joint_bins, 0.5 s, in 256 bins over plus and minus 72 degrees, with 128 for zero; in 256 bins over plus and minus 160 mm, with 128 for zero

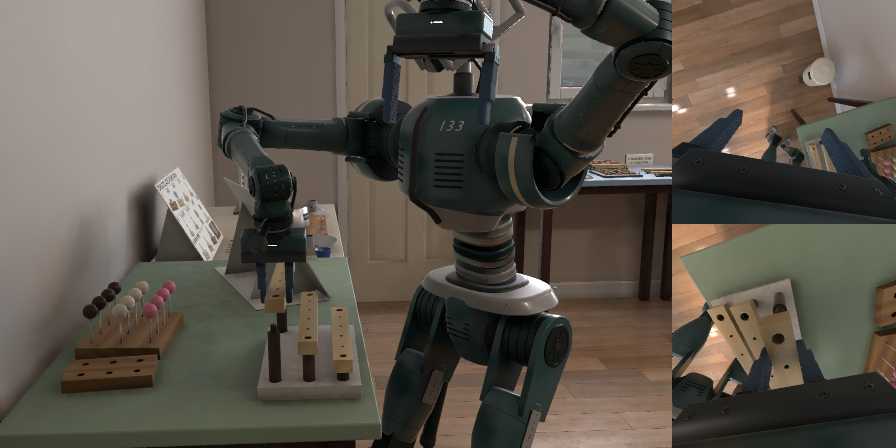R joints 97 19 -105 94 -81 86 -160, 428 -63 172, -10 -13 -99, 80 -60 0, 34. L joints 152 50 -124 84 -65 103 -129, 452 352 508, 20 8 -98, 42 -91 1, 110. Torso joints 436. Base. Camera 1102 1010 567, -59 -78 -21, -80 60 -2

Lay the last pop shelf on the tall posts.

126 125 127 123 128 128 124 61 128 128 128 128 128 128 128 255 128 128 128 128
